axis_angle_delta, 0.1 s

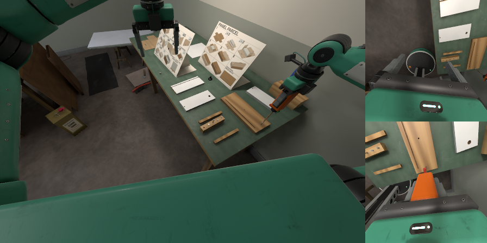R 422 -490 197, -1 -1 -100, 25 -97 1, 42. L 589 -1 363, 0 0 -100, 0 -100 0, 110. Base. Head -9 55. Camera 125 -13 581, 56 -9 -82, -15 -99 0

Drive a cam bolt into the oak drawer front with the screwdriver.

right position: 0.0 0.0 -0.5; rotation: 0.60 -0.59 -0.54 0.6; gripper: 3.2
base: 0.0 0.0 0.0
